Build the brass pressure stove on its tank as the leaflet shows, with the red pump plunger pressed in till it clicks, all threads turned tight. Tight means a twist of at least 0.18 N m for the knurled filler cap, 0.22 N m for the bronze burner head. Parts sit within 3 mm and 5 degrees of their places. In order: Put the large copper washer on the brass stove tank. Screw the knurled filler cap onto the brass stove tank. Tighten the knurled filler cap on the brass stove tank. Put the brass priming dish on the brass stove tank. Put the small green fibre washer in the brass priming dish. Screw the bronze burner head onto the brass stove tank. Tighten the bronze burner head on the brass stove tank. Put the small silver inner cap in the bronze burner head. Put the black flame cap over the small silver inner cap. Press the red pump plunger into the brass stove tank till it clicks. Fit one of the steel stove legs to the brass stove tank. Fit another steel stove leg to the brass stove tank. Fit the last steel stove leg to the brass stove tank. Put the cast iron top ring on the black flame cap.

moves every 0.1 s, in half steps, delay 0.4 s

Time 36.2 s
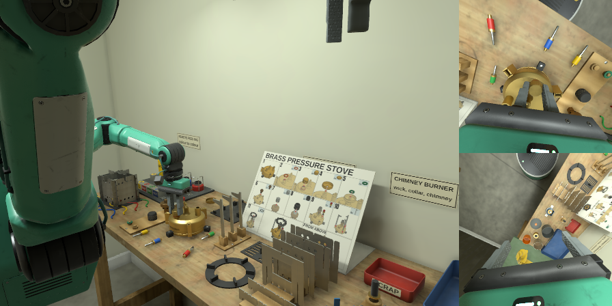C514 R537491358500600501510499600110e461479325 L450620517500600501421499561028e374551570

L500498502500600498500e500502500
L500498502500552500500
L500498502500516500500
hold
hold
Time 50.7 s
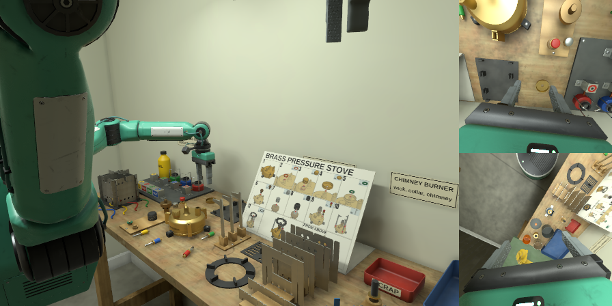C514 R537491358500600501510499600110e461479325 L473611576500600500440500580061e379552569

L502546509
L500528502
L500514500
L498506498
hold
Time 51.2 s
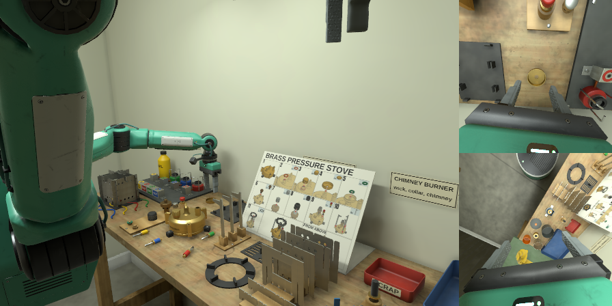C514 R537491358500600501510499600110e461479324 L477626588500600499443501582064e387559568

hold
L498498500
hold
hold
L495506497
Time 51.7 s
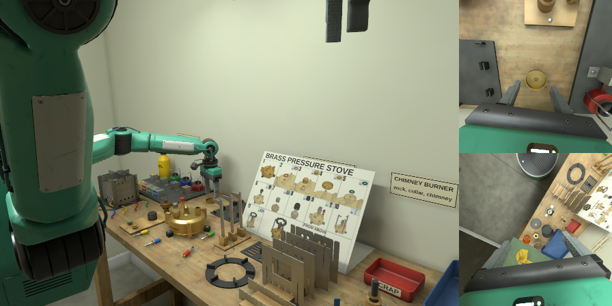C514 R537491358500600501510499600110e461479324 L478631589500600500443500582064e387561568

L493514496
L493524496
L495526497
L495524497
L496518497
L498510498
hold
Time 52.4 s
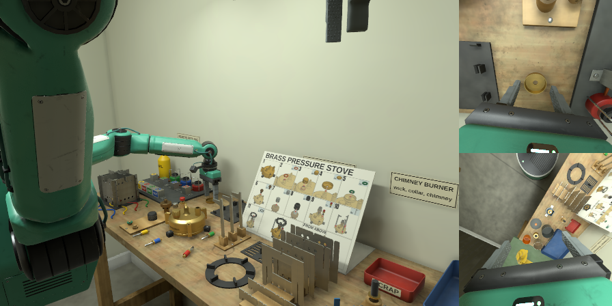C514 R537491358500600501510499600110e461479324 L477635588500600500443500582064e387563568

hold
L498498500502500498477
hold
L498498500500500500500
hold
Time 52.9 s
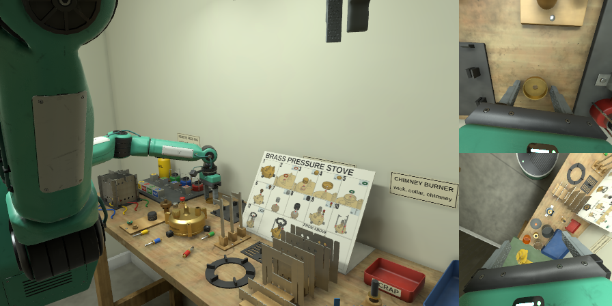C514 R537491358500600501510499600110e461479324 L476639588500600500443500582064e387565568

hold
hold
L498486500
L498472498
L495450493
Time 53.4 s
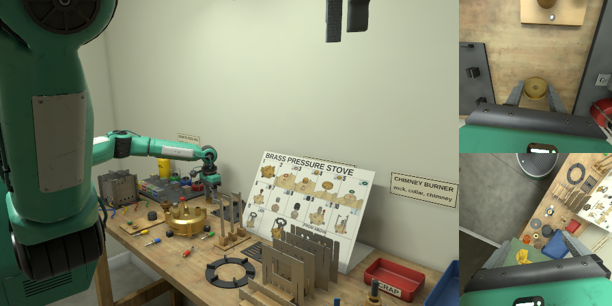C514 R537491358500600501510499600110e461479324 L477639588500600500443500582049e386565568

L491434482500502500500
L486428460500504500500
L481432435500506500500e473466505
L473444413500508500500e473464505
L468456397500510502500e471476504
L466462389500510502500e475480503
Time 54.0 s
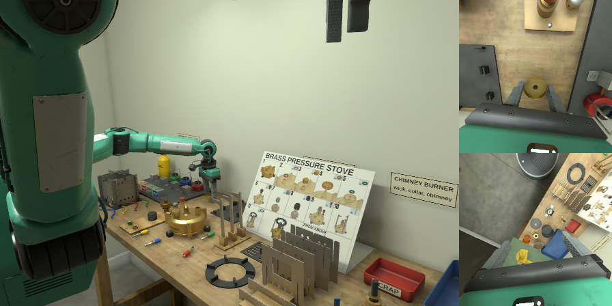C514 R537491358500600501510499600110e461479324 L476629587500600500444500583049e384561568

L466462387498510502500
L466462387498510500500
L466464389500512500500
L466464389500512502500
L467466391498510502500e509480496
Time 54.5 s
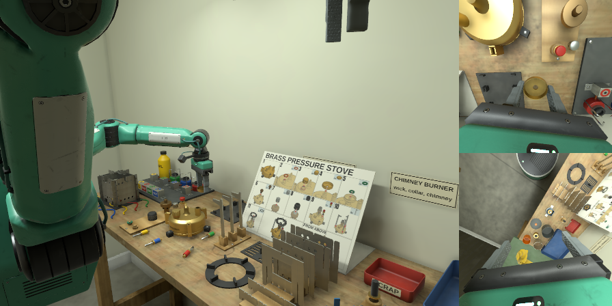C514 R537491358500600501510499600110e461479325 L469616564500600501450499586049e376553570

L472486407498508500500e513484495
L478508428500506500500
L486520458
L493520484498502500500
L496514497
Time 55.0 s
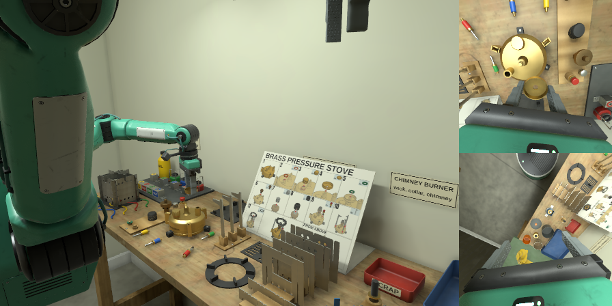C514 R537491358500600501510499600110e461479325 L461607535500600501458499591049e374548569

L498506500
L498502498
hold
hold
hold
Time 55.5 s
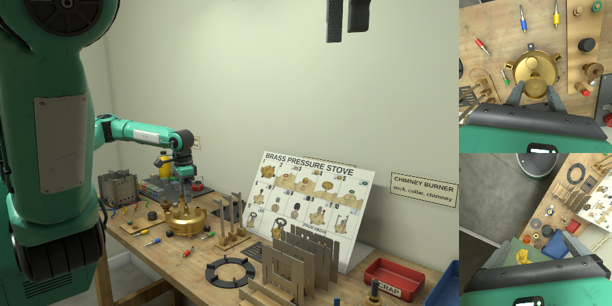C514 R537491358500600501510499600110e461479325 L458610525501600501461500592049e375548569

hold
L498500500
L498502500
L496506499
L496508499502500502500
L498508500
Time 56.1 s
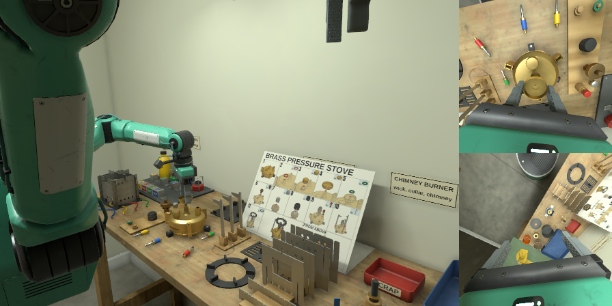C514 R537491358500600501510499600110e461479325 L458611525501600501461500592049e376549569

L498508500
L498508500
L498508500
L498508500
L498510500
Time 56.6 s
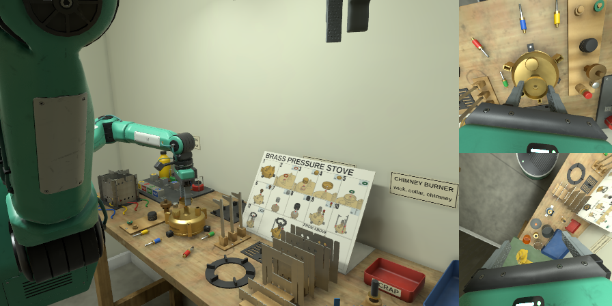C514 R537491358500600501510499600110e461479325 L458613525499600501461499592049e376549569

L496510499
L498508500
L498508500
L498506500
L498504500
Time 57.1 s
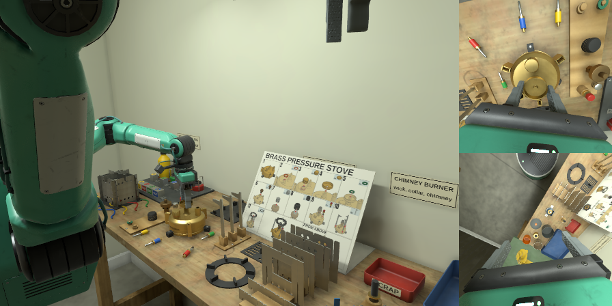C514 R537491358500600501510499600110e461479325 L458616525499600501461499592049e377550569

hold
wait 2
L498502500500500500510
L498502500500500500509
hold
hold
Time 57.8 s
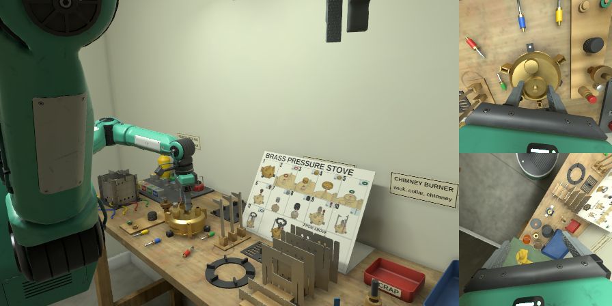C514 R537491358500600501510499600110e461479325 L458617525500600501461499592049e377552569

hold
hold
L498486500
L498474500
L494454501500498498500
L485442501500494500496
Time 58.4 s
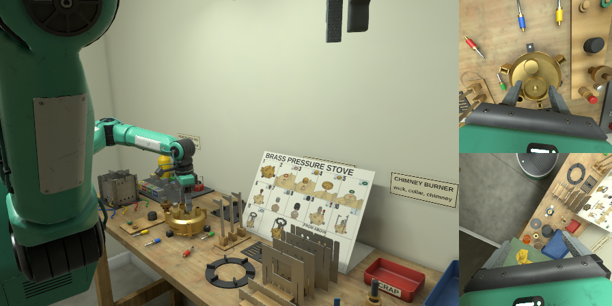C514 R537491358500600501510499600110e461479325 L458618525499600501461499592058e377552569

L458444506500480500500e461474502
L431458510498464500495e429480506
L405488515498450500500
L390516516498440500496
L386530517500438500500
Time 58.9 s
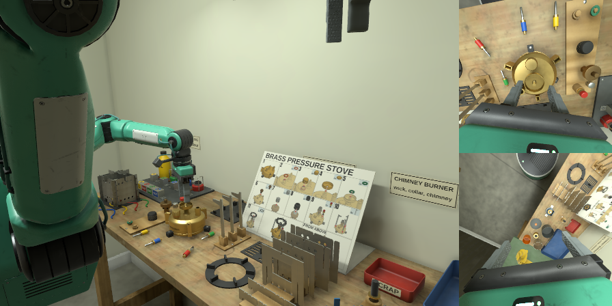C514 R537491358500600501510499600110e461479325 L456608525500600501458499591054e375549569

L386532518500438502495
L388530518498438502500
L390532516498440500496
L399540516500446500500
L416548513500454502500
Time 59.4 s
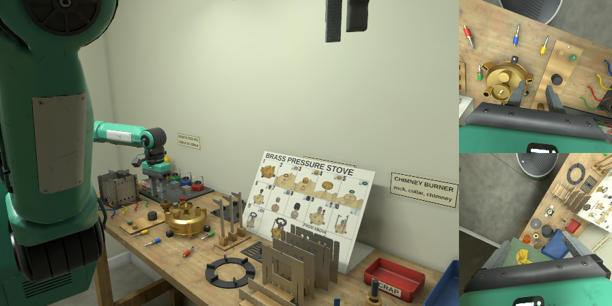C514 R537491358500600501510499600110e461479325 L430609529501600501420500560040e349550571

L441558508500468502500
L467560503500482500500
L485546501500492500500
L496526501
L498512500
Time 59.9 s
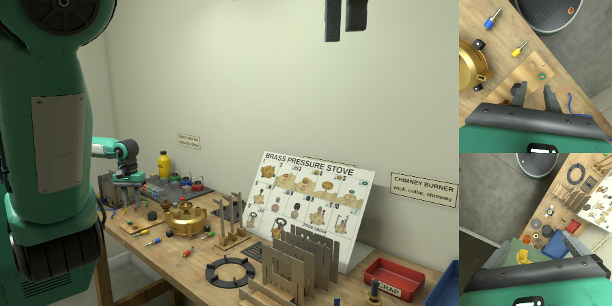C514 R536491358500600501510499600110e461479325 L405620534501600499401501515036e317560563

L498506498
hold
hold
hold
hold
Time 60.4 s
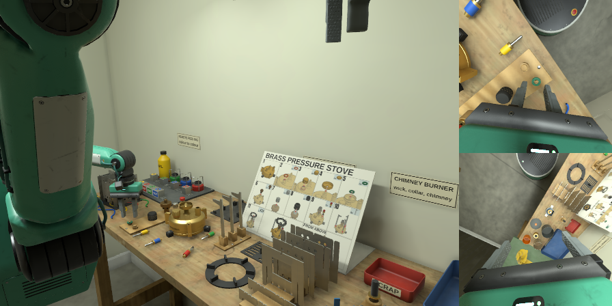C514 R537491358500600501510499600110e461479325 L402629534501600499400501510036e312563561

hold
L498510500502498500500
L496520497
L496526497
L498522498
L498514498
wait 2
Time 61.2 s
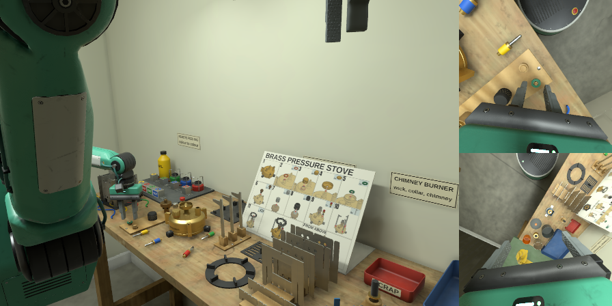C514 R537491358500600501510499600110e461479325 L402632534500600500400500509036e313563561

L498498500500500500477
hold
hold
L498498498
hold
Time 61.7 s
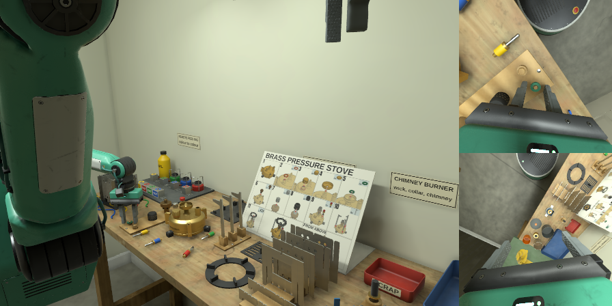C514 R537491358500600501510499600110e461479325 L401635534500600500400500509036e314564561

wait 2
L498486500
L500472498
L505450497
L515432495
Re500500502 L540428492500498500500e550472523
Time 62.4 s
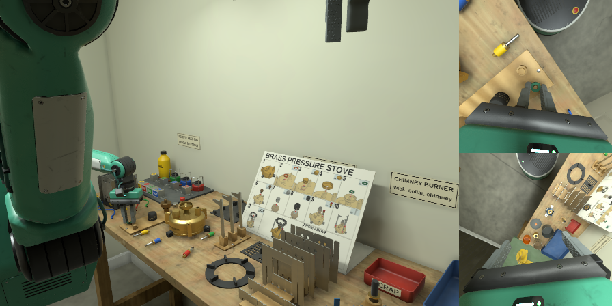C514 R537491358500600501510499600110e461479325 L401635534500600500400500509021e313564561

L568432489500496502500
L593446486502494502500
L610460480500492500500
L617466479500492498500
L619464479500492498500e634460513
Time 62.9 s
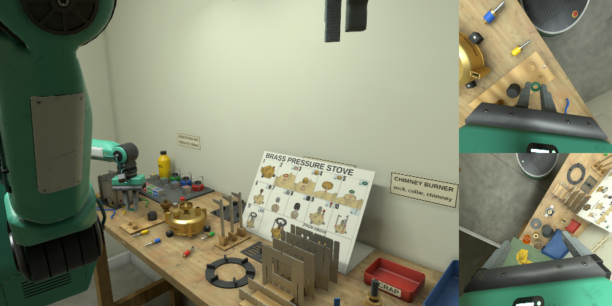C514 R536491358501600501510499600110e461479325 L407620533501600500400500508021e317561563

L617466479500492498500e630462502
L615468479500492498500e622466494
L600488482500492498500
L579508485500494498500
L542520492
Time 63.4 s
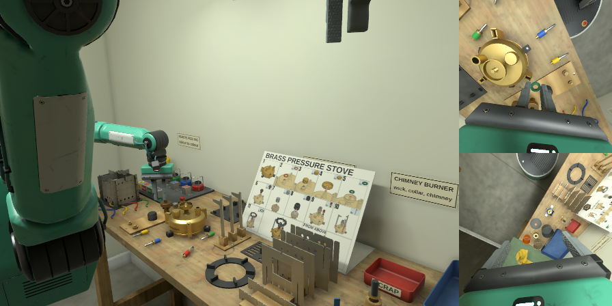C514 R537491358500600500510500600110e461479325 L437609528500600501400500501021e351550571

L515520499
L498514502
L496508501500500500500
L498502500
hold
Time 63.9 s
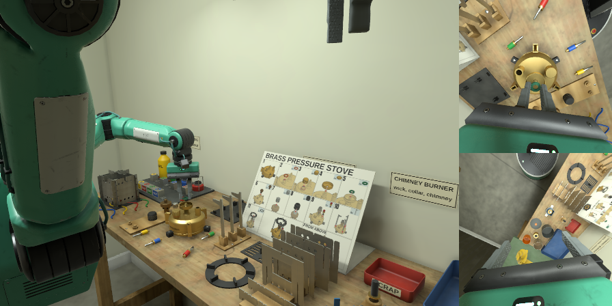C514 R537491358500600501510499600110e461479325 L458609524500600501400500496021e376546569

hold
hold
hold
L498500500
L498504502
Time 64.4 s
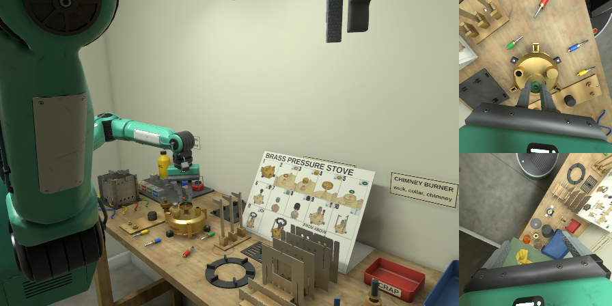C514 R537491358500600501510499600110e461479325 L458611525500600501400500496021e376547569

L498508502
L498508502
L498508502
L498508502
hold
L498502500
hold
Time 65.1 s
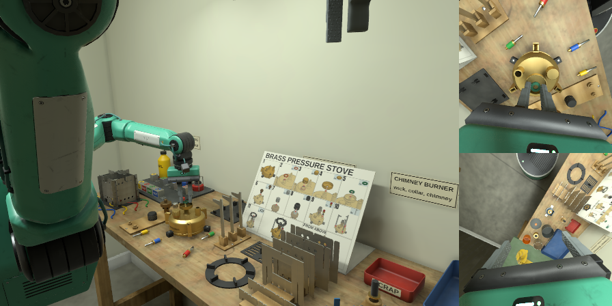C514 R537491358500600501510499600110e461479325 L458613525500600501400500496021e376548569

hold
hold
L498498500500500500510
L498498500500500500506
hold
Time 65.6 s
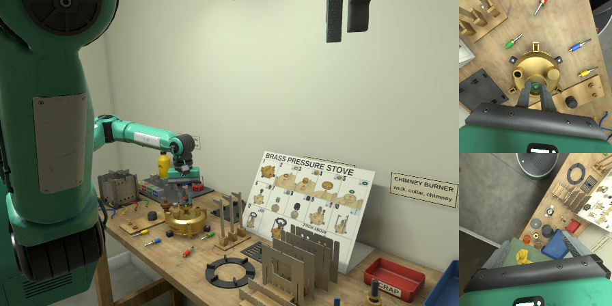C514 R537491358500600501510499600110e461479325 L458614525500600501400500496021e376548569

hold
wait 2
L496488499
L496474501500496500503
L489458512500482500500
L479450524500466500506
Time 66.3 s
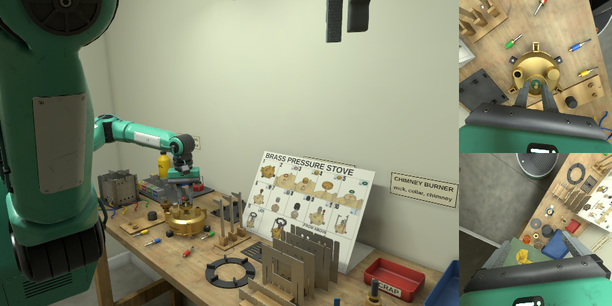C514 R537491358500600501510499600110e461479325 L458614525500600501400500496027e376548569

L465466542500444500500
L456490554498424500506e440500506
L451506561498416500500e434504505
L451508561500416500506e432508504
L453508562500416500500e436510501
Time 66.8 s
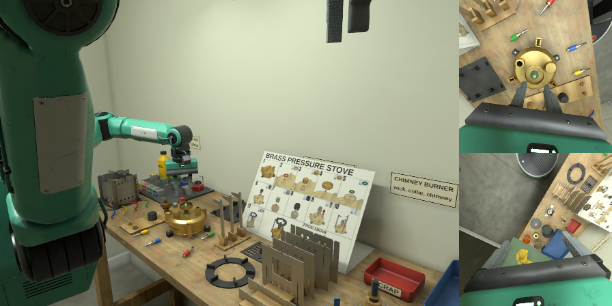C514 R537491358500600501510499600110e461479325 L455605529500600501402500478036e373546569

L453508562500414500507
L453510560500416500500
L453512560500418500504
L459526551500428500500
L467538540500440502500
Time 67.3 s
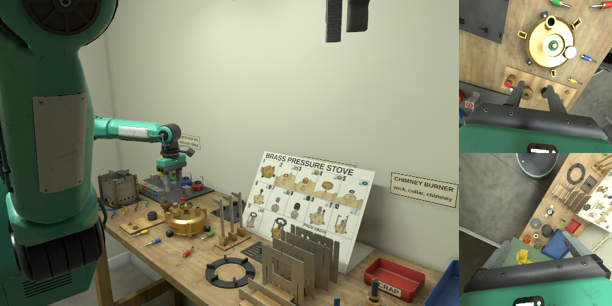C514 R537491358500600501510499600110e461479325 L443607545500600500445500417055e355547571

L481536523500466500500
L492524509500488500500
L498512500
L500504498
L498502498
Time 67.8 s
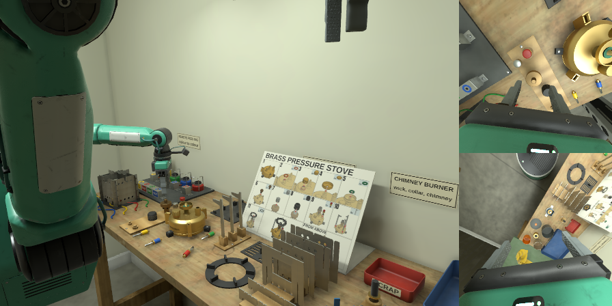C514 R536491358500600501510499600110e461479325 L433614558500600500506500400059e341552570

hold
hold
hold
L498498500500498500500
hold
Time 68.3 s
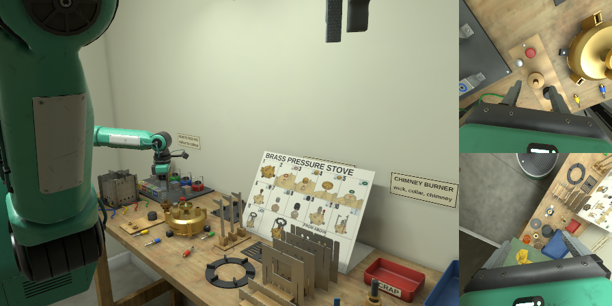C514 R537491358500600501510499600110e461479325 L433617559500600500508500400059e340554570

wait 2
L496508497e502498500
L495520495e502498500
L495530495
L496534497502500500500
L498536498
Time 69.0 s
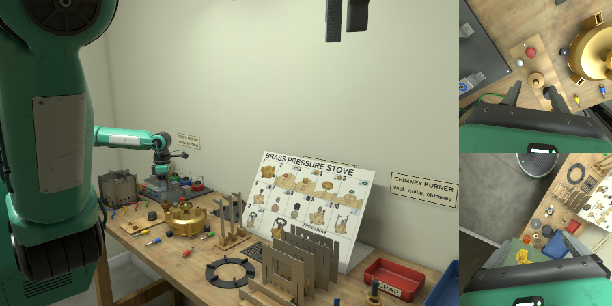C514 R537491358500600501510499600110e461479325 L433617559500600500509500400059e340554570

L498534498
L498530500
L498524500
L498512498
hold
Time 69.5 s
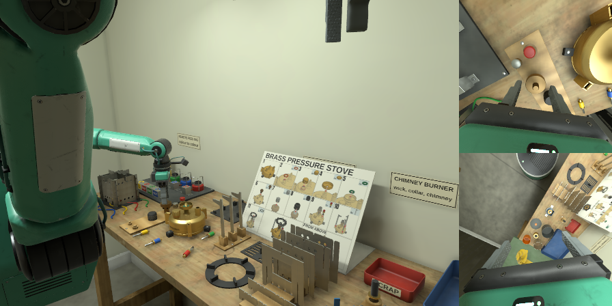C514 R537491358500600501510499600110e461479325 L432625558500600500509501400059e340555570

L498498500
L498498500500500500478
hold
hold
hold
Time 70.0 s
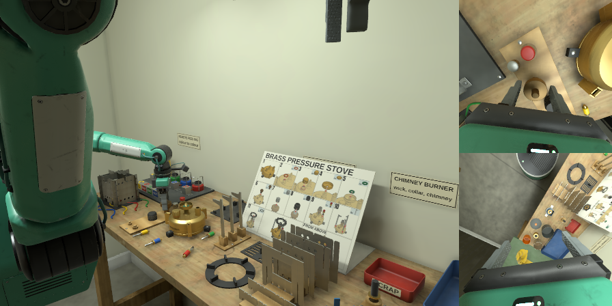C514 R537491358500600501510499600110e461479325 L432630558500600500509500400059e341557570

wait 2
L498486500500500498490
L500472498
L501450496500496500500
L504432491500488502500
L515422478500466500500e518470500
L526424462500444500500
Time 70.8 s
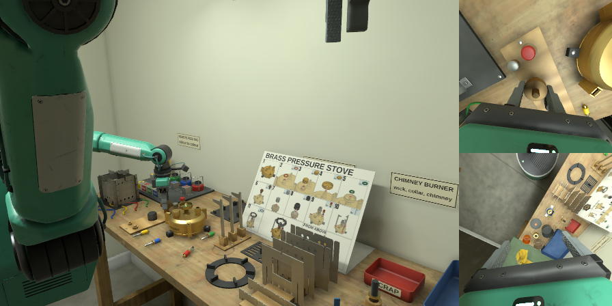C514 R537491358500600501510499600110e461479325 L432629558500600500509500400045e340557570

L534438452500426500500
L540454445498416502500
L542466443498412502500e559472502
L542470443500410500500e562466498
L540470443500410500500e560466496
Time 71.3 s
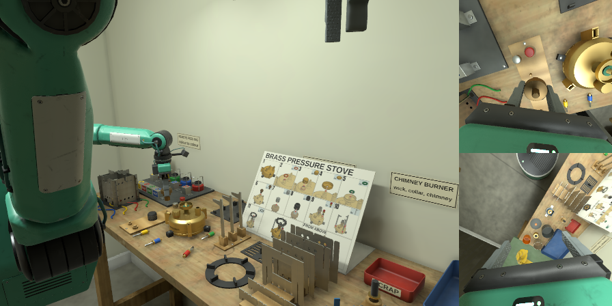C514 R537491358500600500510499600110e461479325 L435613554500600501532500405045e343551570

L538470443500410500500e563468492
L540470443500410500500e563468491
L540474445498410500500e562470488
L537490448498416500500e560476488
L531506457500428500500e553484488
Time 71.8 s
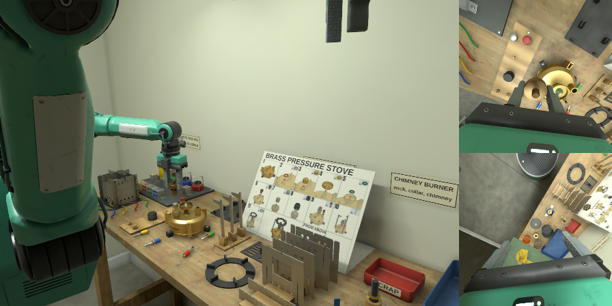C514 R537491358500600500510500600110e461479325 L446604540500600501590500456045e358543570

L520516473500454500500
L506518489498482500500
L498514498498496500500
L496508499
L498502500
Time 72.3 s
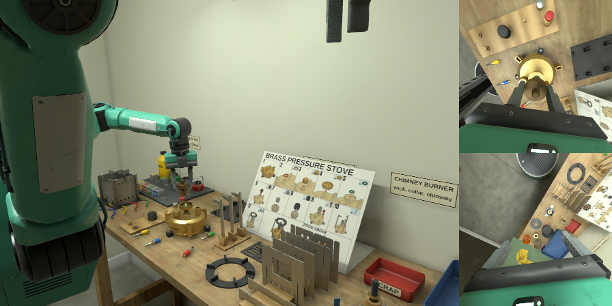C514 R537491358500600501510499600110e461479325 L457600526500600501595500531045e373536567

hold
hold
hold
hold
L498500500
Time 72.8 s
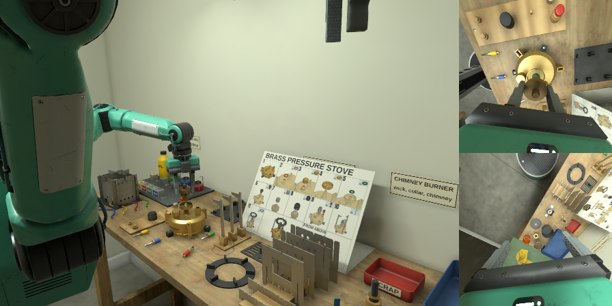C514 R537491358500600501510499600110e461479325 L458604524500600500592500538045e375537567

L498502500
L498504500
L498506500502498500500
L498508500
L498508500500500500500
L498508500
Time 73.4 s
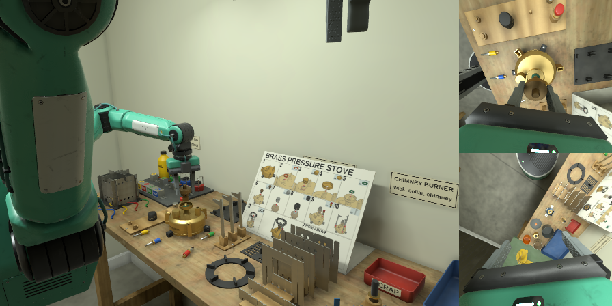C514 R537491358500600501510499600110e461479325 L458604525500600500592500538045e375537567

L498508502
L498506502
L498506500
hold
L498498500
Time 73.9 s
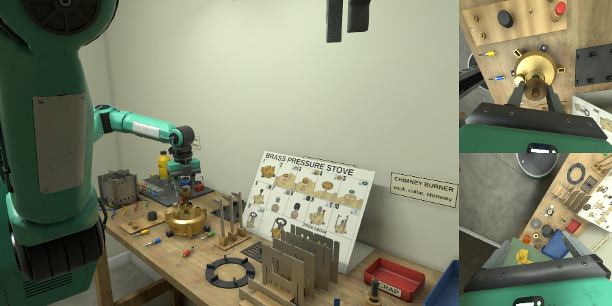C514 R537491358500600501510499600110e461479325 L458607525500600501592500539045e376538567

hold
hold
hold
hold
hold
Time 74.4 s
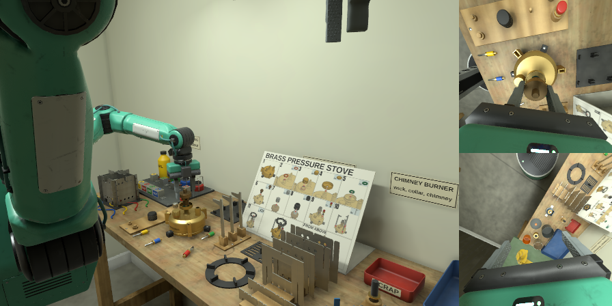C514 R537491358500600501510499600110e461479325 L458608525500600501592500539045e376539567

L498498500500508500500
L498498502500546500500
L498498502500588500500
L498498502500610500500e502510502
L498498502500614500500
L500498502500616498500
L500498502500616498500e500508502
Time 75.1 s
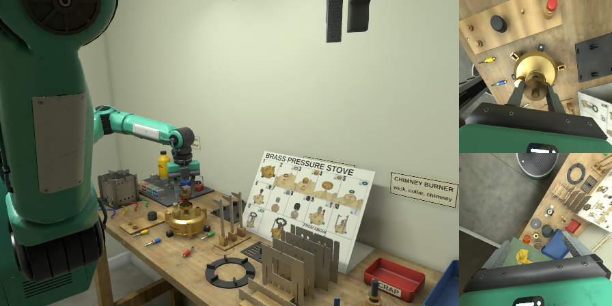C514 R537491358500600501510499600110e461479325 L458608525500600501598500517045e376540567

L500498502500614498500
L500498502500614498500
L500498502500616500500
L502498502500618500500e502510502
L502498502500616498500
